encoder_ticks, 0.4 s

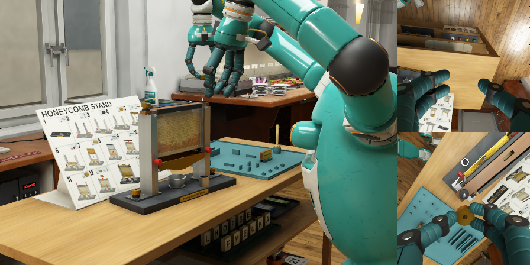R joints 129 65 -78 85 -61 110 -140, 450 -200 355, -1 -2 -100, 97 22 -1, 15, tips 0 -17 145, 12 15 146, -12 16 146. L joints 113 97 -55 109 -62 106 110, 376 324 365, 26 -10 -96, 44 90 3, 38, tips 0 28 146, 12 -27 146, -12 -27 147. Torso joints 467. Base. Camera 319 1374 480, 9 -98 -19, -100 -9 0
3511,2792,1157,3014,1355,3304,451,15,0,-17,145,12,15,146,-12,16,146,3338,3156,1422,3285,1337,3256,3301,38,0,28,146,12,-27,146,-12,-27,147,467,0,0,2048

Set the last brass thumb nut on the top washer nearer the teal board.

3493,2792,1165,3033,1347,3291,412,0,0,-1,138,12,1,141,-12,3,141,3337,3156,1422,3285,1337,3256,3301,38,0,28,146,12,-27,146,-12,-27,147,467,0,0,2048
